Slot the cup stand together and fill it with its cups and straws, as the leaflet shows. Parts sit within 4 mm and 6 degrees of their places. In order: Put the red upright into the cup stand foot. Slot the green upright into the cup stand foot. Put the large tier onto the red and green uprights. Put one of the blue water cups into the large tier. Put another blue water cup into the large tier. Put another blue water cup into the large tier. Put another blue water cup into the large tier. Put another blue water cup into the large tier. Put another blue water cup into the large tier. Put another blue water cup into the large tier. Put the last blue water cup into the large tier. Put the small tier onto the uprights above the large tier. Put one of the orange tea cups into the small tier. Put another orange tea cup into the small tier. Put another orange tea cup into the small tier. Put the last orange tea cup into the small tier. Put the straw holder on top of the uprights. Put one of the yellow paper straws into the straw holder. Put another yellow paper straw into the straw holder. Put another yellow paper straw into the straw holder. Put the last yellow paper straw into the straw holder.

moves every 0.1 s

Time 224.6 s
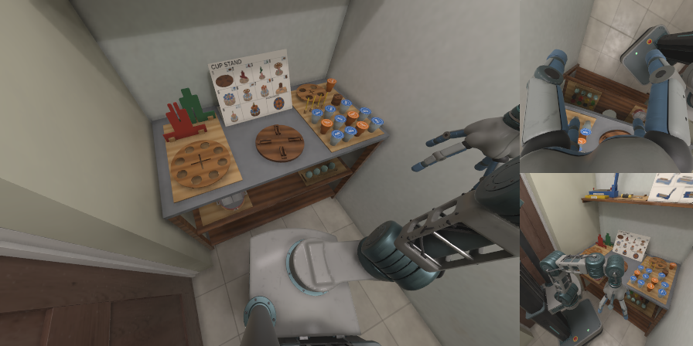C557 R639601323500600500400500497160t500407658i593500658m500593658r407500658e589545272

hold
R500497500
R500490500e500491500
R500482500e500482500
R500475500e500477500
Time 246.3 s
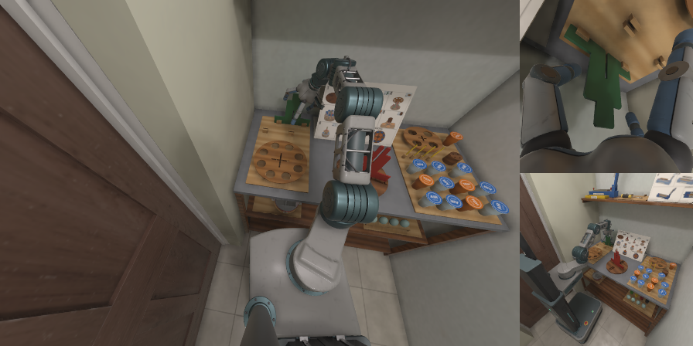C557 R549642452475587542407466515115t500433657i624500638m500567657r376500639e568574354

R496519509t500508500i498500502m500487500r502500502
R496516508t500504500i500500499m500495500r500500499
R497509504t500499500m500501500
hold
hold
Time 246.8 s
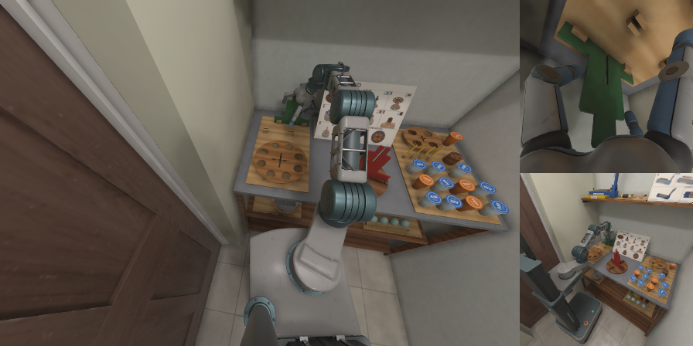C557 R548647455475587542407466515110t500435657i624500638m500564658r376500638e566578357

R500500500m500502500
hold
hold
Rt500506500m500494500
Rt500512500m500488500
Rt500512500m500488500
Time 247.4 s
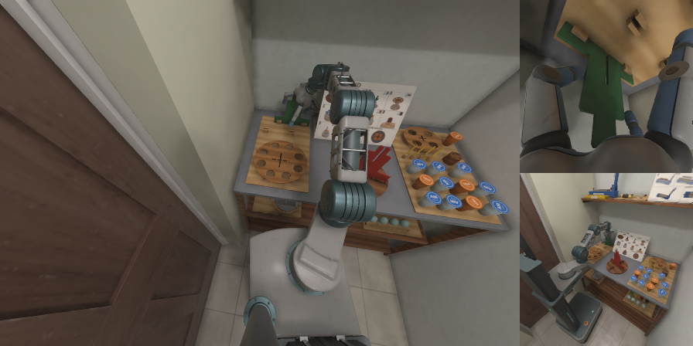C557 R548647455475587542407466515101t500440657i624500638m500560658r376500638e566578357

Rt500512500m500488500
Rt500502500m500496500
Rt500507499i498500502m500486498r502500502
Rt500513497i494500505m500476495r506500505
Rt500516497i493500506m500473495r507500506
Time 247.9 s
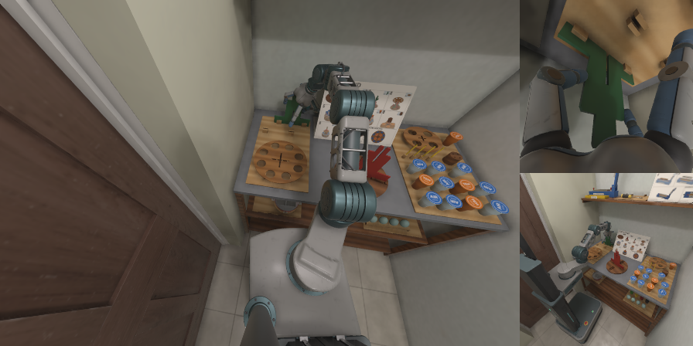C557 R548647455475587542407466515091t500446657i622500640m500556657r378500640e566578357

Rt500517497i493500506m500473495r507500506
Ri493500505r507500505
Ri493500505r507500505
Ri493500505r507500505
R500498500i493500505r507500505
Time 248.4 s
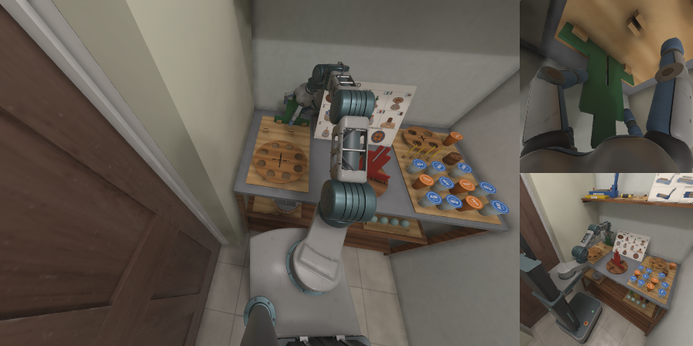C557 R548647455475587542407466515090t500446657i611500648m500555657r389500648e566578357

R500492500500501500500i493500505r507500505
R500485500500501498500
R499479500499500497500t500517497i499500501r501500500e497498499
R499477500499500497500i503500498m500476495r497500498
R500482497500501498500
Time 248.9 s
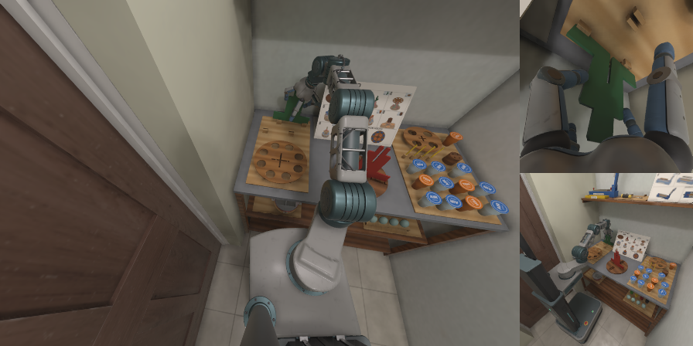C557 R548640455479588542406470516086t500447657i606500652m500553658r394500652e565577357

R501486492500502499500i503500498r502500501
R503484480500506499500r502500501
R507479468500511500500
R510472458500515500500r502500501
R513469455499517500500
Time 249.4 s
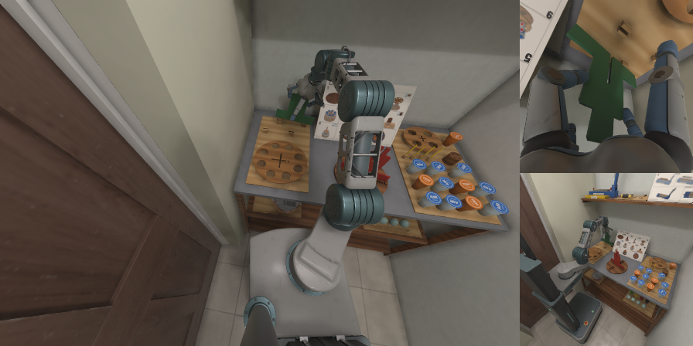C557 R551630443486588545409471530086t500447657i609500651m500553658r395500652e565562343

R515468456499518500500r503500502
R517468458499519500500
R518468461499519500500
R518470465499519500500r500500499
R519472467499520500500
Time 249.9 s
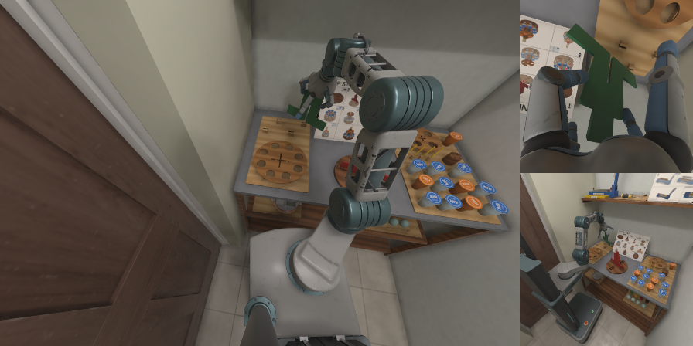C557 R560613422501588547424470558086t500447657i609500650m500553658r398500654e565549320

R519473469499520500500
R519474471499520500500r504500502
R519475473499520500500
R520476473499520499500
R522477474499520499500
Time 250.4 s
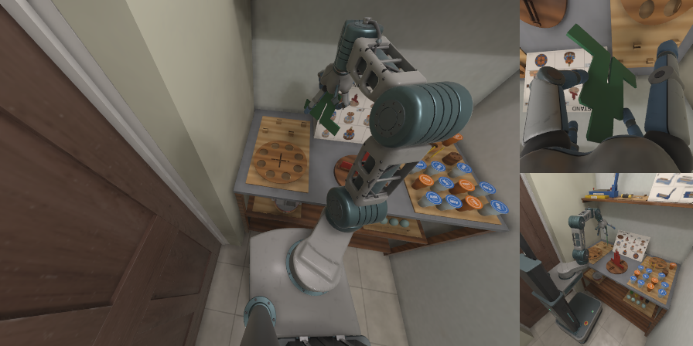C557 R571600407517588543449470581086t500447657i609500650m500553658r401500655e564545308

R523478475499520500500
R523478475500520500500
R525479474501520500500
R526481474501520500500
R528482473502520500500e495501504
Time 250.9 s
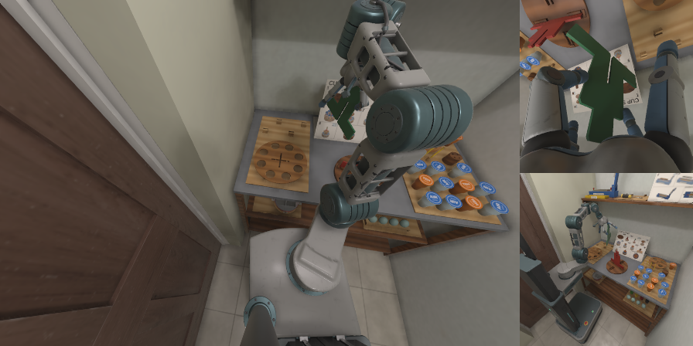C557 R585589393530588536480469593086t500447657i609500650m500553658r402500656e561545305

R530484473503519499500e496501502
R534486472503519499500e492500499
R537488471503520500500e488499498
R540492470502520500500e487499499
R544497468500520499500e490500501
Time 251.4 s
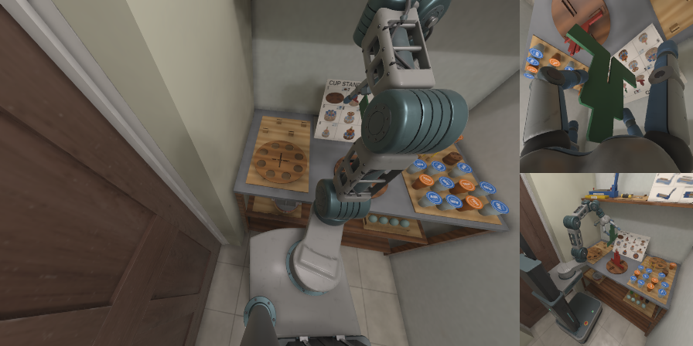C557 R603582378541586529513463592086t500447657i609500650m500553658r402500656e557545303

R545505469498519500500e499500506
R543513472496517501500
R534518479494514502500
R523519487494510502500
R510512495497505501500
